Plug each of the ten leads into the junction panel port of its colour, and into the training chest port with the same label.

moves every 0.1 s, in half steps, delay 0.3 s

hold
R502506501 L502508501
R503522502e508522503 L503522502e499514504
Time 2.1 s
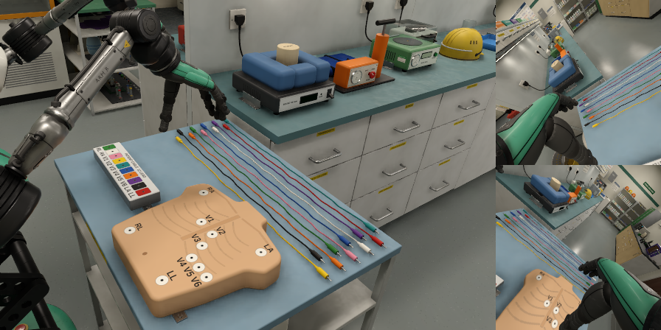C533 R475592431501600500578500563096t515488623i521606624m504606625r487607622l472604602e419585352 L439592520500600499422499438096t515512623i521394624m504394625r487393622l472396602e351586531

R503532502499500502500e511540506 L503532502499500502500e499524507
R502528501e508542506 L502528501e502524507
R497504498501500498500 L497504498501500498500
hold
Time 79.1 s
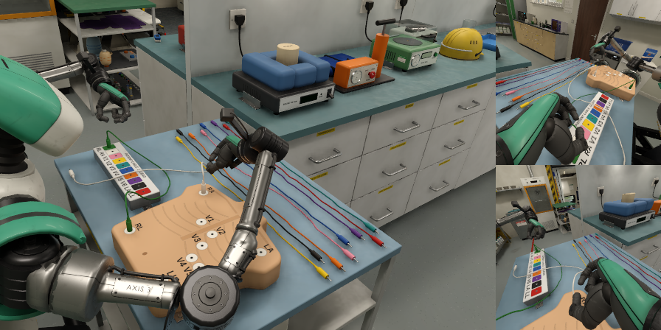C533 R483635458432573507510500599006t518532607i518562608m507543574r490541564l478539559e489637358 L404641519492566425400499509006t518468606i518438608m506456574r490459564l479461559e314626517

hold
hold
hold
R500500500 B497500500
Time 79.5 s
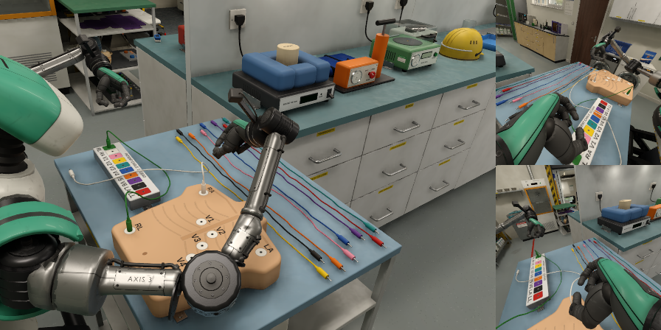C533 R486626457432573507510500599005t518533607i518562608m507543574r490540566l479539559e490632362 L404631523492566425400499509006t518468606i518438608m506457574r491460566l479461559e318626519

B488500500
B475500500
B463500501
B452500501
B444500500
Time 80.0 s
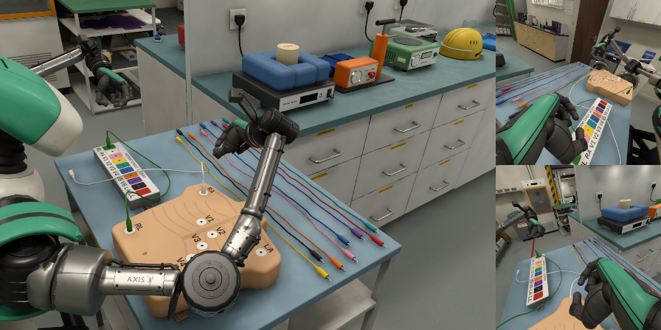C533 R486626457432573507510500599005t518533607i518562608m507543574r490540566l479539559e488632361 L404632522492566425400498509006t518468606i518438608m506457574r491460566l479461559e316626518

B439500500
B437500501
B437500501
B441500501
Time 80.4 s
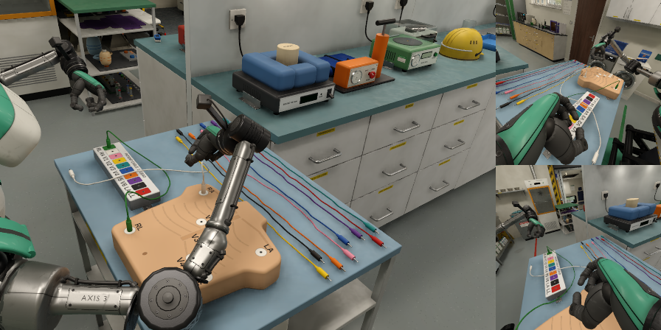C533 R466626444432573507510500600005t518533607i518562608m507543574r490540566l479539559e467632346 L384632509492566425400499509006t518468606i518438608m506457574r491460566l479461559e294626503

B447500500
B456500500
B466500500
B479500501
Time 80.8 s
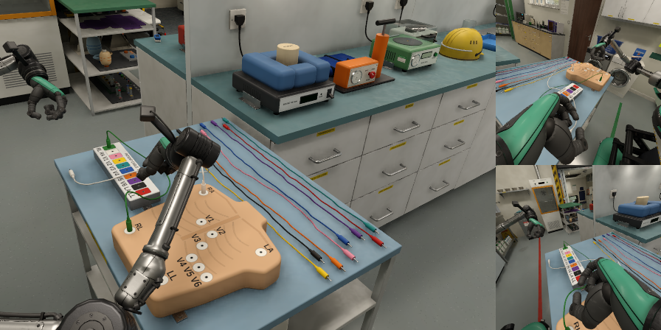C533 R443625429432573507510500600005t518533607i518562608m507543574r490540566l479539559e445632332 L361631494493566425400499509006t518468606i518438608m506457574r491460566l479461559e273626488

B491500500
hold
hold
hold
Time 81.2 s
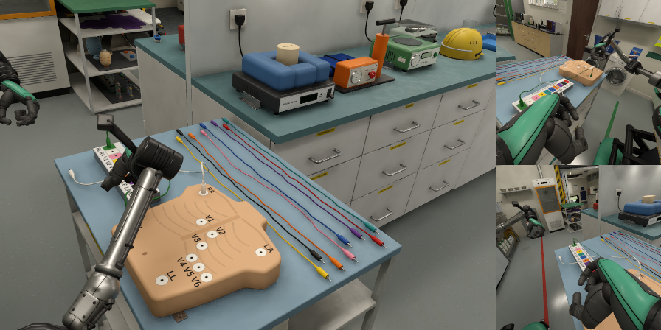C533 R432625421432573507510500600005t518533607i518562608m507543574r490540566l479539559e437632327 L350631486493566425400499509006t518468606i518438608m506457574r491460566l479461559e265626483

hold
L497498498
hold
hold
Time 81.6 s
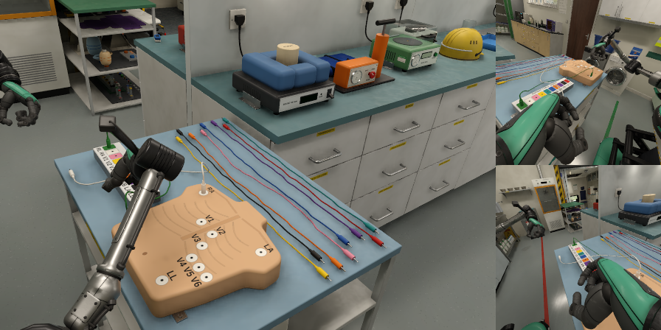C533 R433626422432573507510500600005t518533607i518562608m507543574r490540566l479539559e437632326 L351632487492566425400499509006t518468606i518438608m506457574r491460566l479461559e265627483

hold
hold
L504486501510496503500
L512474501519494504500
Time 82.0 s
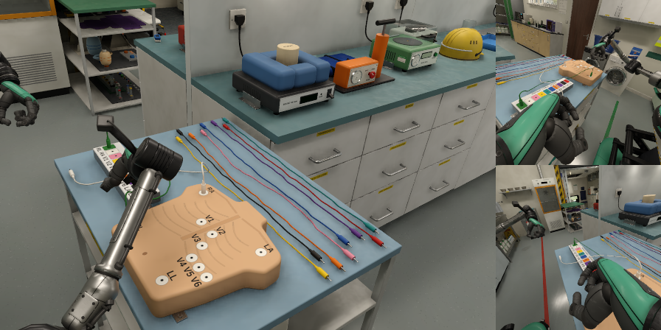C533 R433626422432573507510500600005t518533607i518562608m507543574r490540566l479539559e437632326 L351632487492566425400499509006t518468606i518438608m506457574r491460566l479461559e264626482

L516470502526492504500
L517472500530492507500
L517476500531490508500
L519484501531490508500
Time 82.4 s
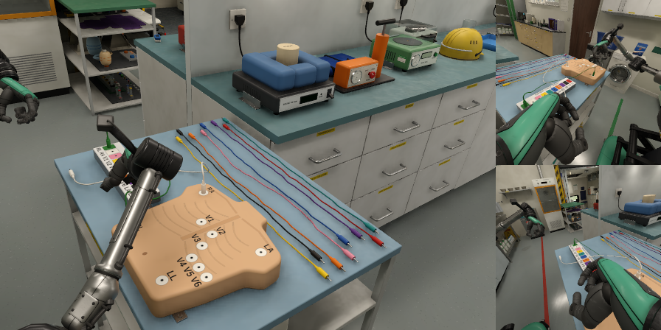C533 R433626422432573507510500600005t518533607i518562608m507543574r490540566l479539559e437632326 L352629487493571430400496506006t518468606i518438608m506457574r491460566l479461559e266626483

L519490501530490507500
L519492501530490507500
L517492500533490506500
L517494500533490506500
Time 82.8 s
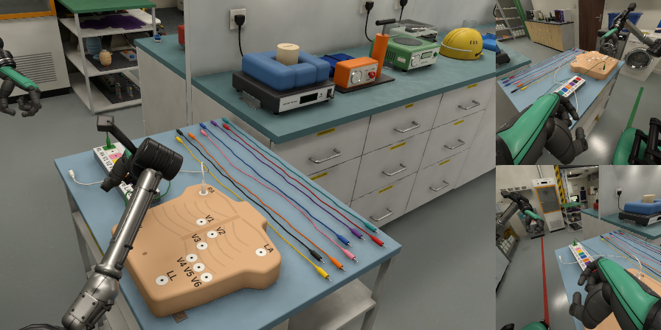C533 R433626422432573507510500600005t518533607i518562608m507543574r490540566l479539559e437632326 L356625488493585447400490498006t518468606i518438608m506457574r491460566l479461559e270625485

L518496498530492507500
L520498500530492507500
L519498501531490508500
L519498501531490508500
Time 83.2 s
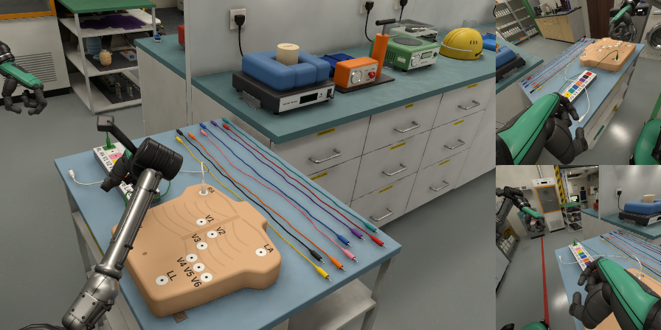C533 R433626422432573507510500600005t518533607i518562608m507543574r490540566l479539559e437632326 L360624489491595470402487487006t518468606i518438608m506457574r491460566l479461559e275624487

L520498500531490505500
L520502500531490505500
L519504501531490508500
L519508501531490508500
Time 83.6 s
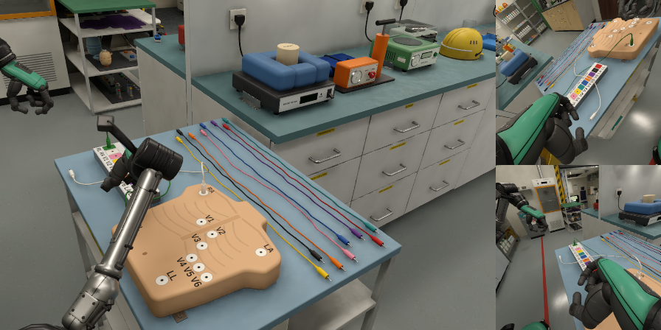C533 R433626422432573507510500600005t518533607i518562608m507543574r490540566l479539559e437632326 L364624490487599489404485478006t518468606i518438608m506457574r491460566l479461559e280623489

L520512500531492508500e524492505
L520516500531492508500e522490504
L519524501531490505500e520496502
L519532501531490505500
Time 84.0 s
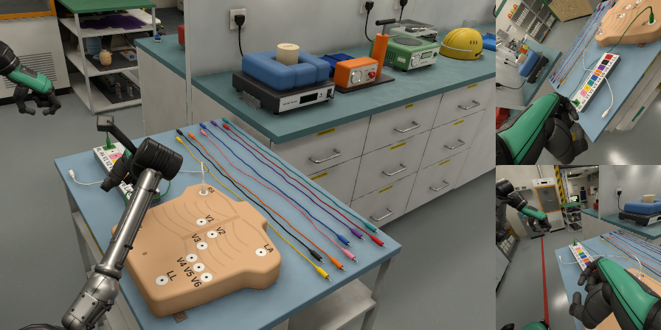C533 R433626422432573507510500600005t518533607i518562608m507543574r490540566l479539559e437632326 L368625492482598511406487468006t518468606i518438608m506457574r491460566l479461559e286622490

L519546501531490508500
L520562500530492507500
L519578501527492507500
L516588502525492506500
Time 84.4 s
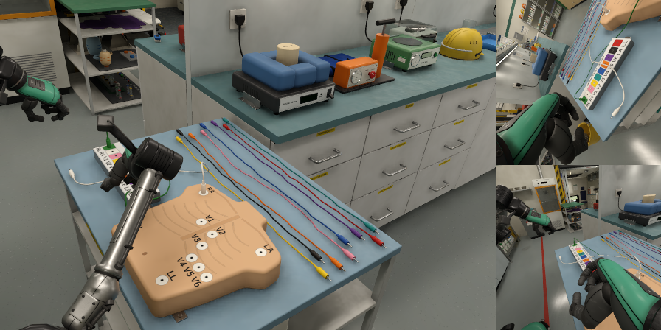C533 R433626422432573507510500600005t518533607i518562608m507543574r490540566l479539559e437632326 L373631493475590535410491457006t518468606i518438608m506457574r491460566l479461559e292622491

L514594501524494505500
L514590501521494505500
L512574501516494505500
L507556500513496502500e514514501
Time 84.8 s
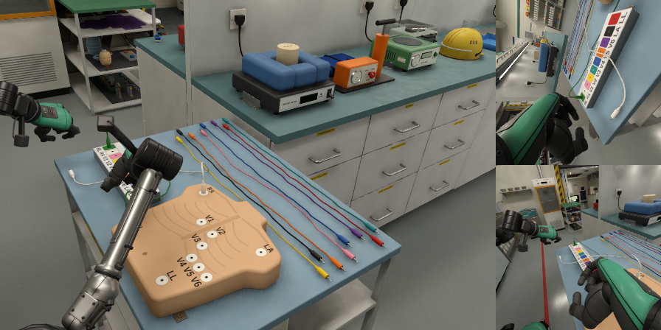C533 R433626422432573507510500600005t518533607i518562608m507543574r490540566l479539559e437632326 L376648494468580550413496451006t518468606i518438608m506457574r491460566l479461559e296628492

L503530500
hold
hold
hold
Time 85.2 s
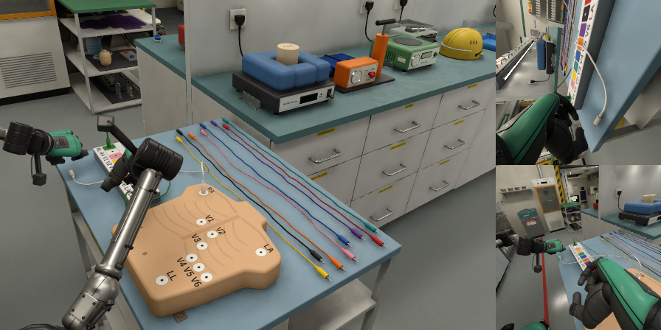C533 R433626422432573507510500600005t518533607i518562608m507543574r490540566l479539559e437632326 L378663494464573558415500447006t518468606i518438608m506457574r491460566l479461559e299631492

L502520497
L504540495
L502540497500502500500
L499532502
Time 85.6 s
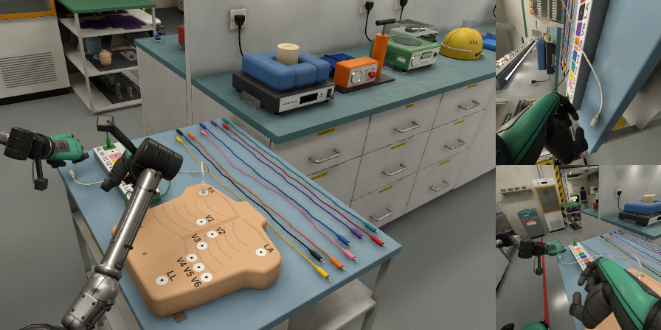C533 R433626422432573507510500600005t518533607i518562608m507543574r490540566l479539559e437632326 L378665494464573558415500448006t518468606i518438608m506457574r491460566l479461559e299632492

L496524505
L495520504
L498512503
hold
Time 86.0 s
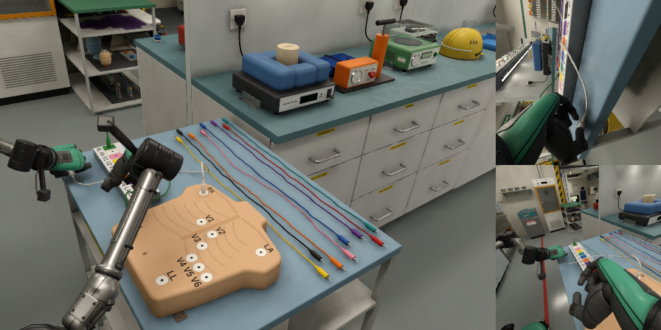C533 R433626422432573507510500600005t518533607i518562608m507543574r490540566l479539559e437632326 L379672494465573558414500448006t518468606i518438608m506457574r491460566l479461559e299634492

hold
Li500501500
Lt500498501i500503500
Lt501496500i501505500
hold
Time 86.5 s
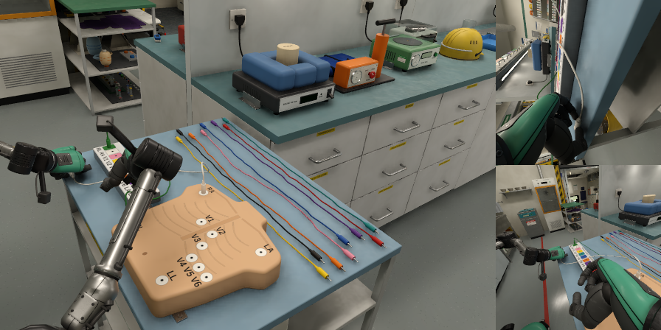C533 R433626421432573507510500600005t518533607i518562608m507543574r490540566l479539559e437632326 L378673495465573558414501448006t517468606i518438608m506457574r491460566l479461559e298635492

Lt501497500i501505500
Lt500502500i500501500
Lt501498498i501504498m500500499r500500499l500500499
Lt501492495i501509495m500500497r500500497l500500497
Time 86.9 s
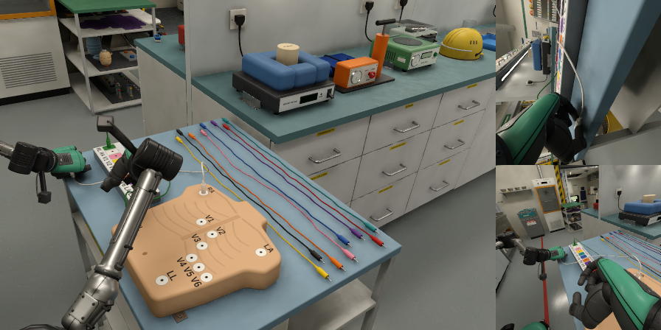C533 R433626422432573507510500600005t518533607i518562608m507543574r490540566l479539559e437632326 L378673495465573558414501448001t517465606i518440608m506457574r491460566l479461559e298635492

Lt502489494i502511494
Lm500500497r500500497l501499497
L498504499t502489495i502512495m500500497r500500497
Lm500500497l501499498
